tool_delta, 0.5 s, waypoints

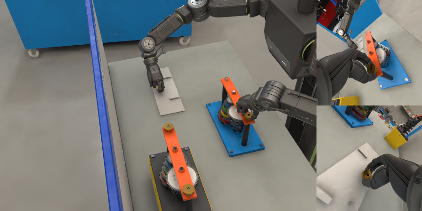R -76 1018 1167, 0 100 0, 30 0 -95, 23, tips 12 22 104, 20 58 105, 6 57 105, -8 34 52, -17 33 47. L 247 869 820, 0 100 0, 45 0 -89, 23, tips 13 -23 104, 20 -58 105, 5 -57 105, -9 -36 47, -19 -35 43. Base. Camera 1047, -6 70 72, 100 8 0

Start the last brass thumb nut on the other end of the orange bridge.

R568563436500500485485t502516496i499492498m500494498r500500497l500501497 L500500500500500500486t501483495i498510497m500508497r501501501l500500500 B499500500
